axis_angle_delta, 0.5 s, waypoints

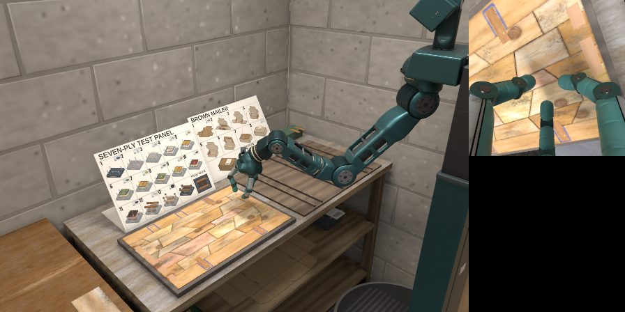R 474 433 100, 21 13 -97, -82 -51 -25, 34, tips 0 -25 152, 22 13 153, -22 13 152. Base. Camera -466 1303 867, 67 -60 -44, -68 -74 -3

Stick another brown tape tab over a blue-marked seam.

position: 15.9 -12.5 3.7; rotation: 0.38 -0.57 -0.73 32.3; gripper: 3.5; thumb: 0.0 0.0 0.0; index: 0.0 0.0 0.0; middle: 0.0 0.0 0.0
